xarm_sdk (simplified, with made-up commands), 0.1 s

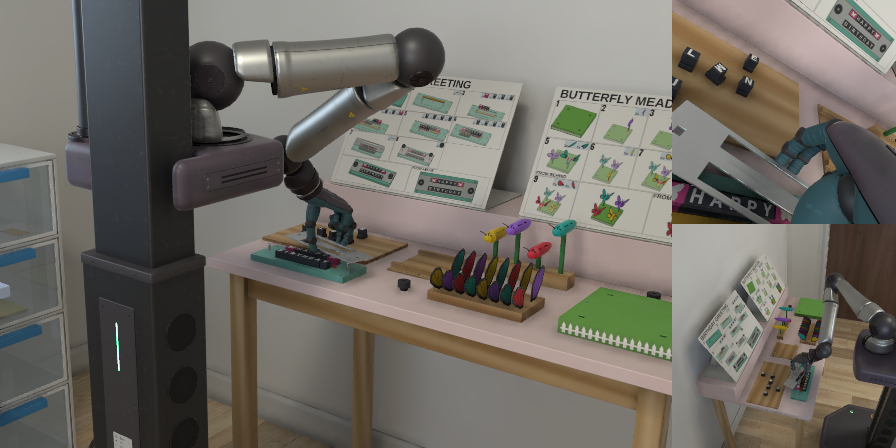R 414 14 50, 3 -1 -100, 96 -29 3, 55, tips 16 10 125, 23 80 125, 6 80 125, -10 42 56, -22 41 51. Base. Camera -1005 -1055 589, 77 57 -27, 60 -80 2
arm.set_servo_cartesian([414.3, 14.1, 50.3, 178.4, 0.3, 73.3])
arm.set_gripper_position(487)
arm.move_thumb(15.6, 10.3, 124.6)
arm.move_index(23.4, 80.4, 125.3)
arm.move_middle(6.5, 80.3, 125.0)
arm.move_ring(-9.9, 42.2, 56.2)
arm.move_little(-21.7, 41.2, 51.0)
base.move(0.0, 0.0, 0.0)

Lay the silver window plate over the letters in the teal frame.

arm.set_servo_cartesian([394.9, 35.1, 48.7, 178.5, 0.4, 83.8])
arm.set_gripper_position(355)
arm.move_thumb(15.8, 19.2, 124.0)
arm.move_index(22.9, 76.0, 124.8)
arm.move_middle(6.3, 75.9, 124.4)
arm.move_ring(-10.4, 41.7, 56.8)
arm.move_little(-21.0, 40.4, 51.7)
base.move(-0.1, -0.2, 0.0)
